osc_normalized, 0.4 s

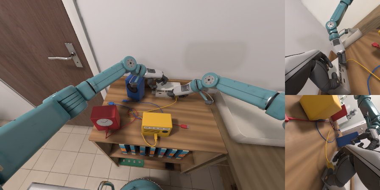R 601 -151 37, 39 2 -92, -4 100 1, 14, tips 17 27 106, 17 67 107, 6 44 74. L 607 -44 107, 9 -33 -94, -25 90 -34, 10, tips 17 -29 106, 18 -65 108, 6 -43 74. Base. Head 6 49. Camera 153 8 542, 66 7 -75, 10 -100 0

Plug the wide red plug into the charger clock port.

[-0.147, -0.029, 0.093, -0.004, -0.015, -0.392, 0.69, 0.000, 0.000, 0.000, 0.000, 0.000, 0.000, 0.000, 0.000, 0.000, 0.000, 0.000, 0.000, 0.000, 0.000, 0.000, 0.79, 0.000, 0.000, 0.000, 0.000, 0.000, 0.000, 0.000, 0.000, 0.000, 0.000, 0.000, 0.000, 0.000, 0.000]
